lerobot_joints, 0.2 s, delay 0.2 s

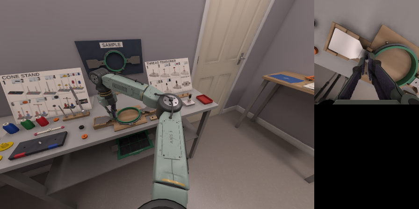R joints 5 99 -80 80 98 -101 -161, 701 336 46, 0 0 -100, 84 -54 0, 8. Torso joints 595. Base. Camera 243 10 481, 80 9 -59, 11 -99 0
{"j1.pos": 5.3, "j2.pos": 99.5, "j3.pos": -80.5, "j4.pos": 79.8, "j5.pos": 97.8, "j6.pos": -100.7, "j7.pos": -161.0, "grip.pos": 6, "t1.pos": 595.3, "forward.pos": 0.0, "left.pos": 0.0, "turn_left.pos": 0.0}

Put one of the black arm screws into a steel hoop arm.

{"j1.pos": 5.2, "j2.pos": 99.2, "j3.pos": -80.6, "j4.pos": 79.8, "j5.pos": 97.6, "j6.pos": -100.6, "j7.pos": -161.0, "grip.pos": 5, "t1.pos": 595.3, "forward.pos": 0.1, "left.pos": 0.1, "turn_left.pos": 0.0}
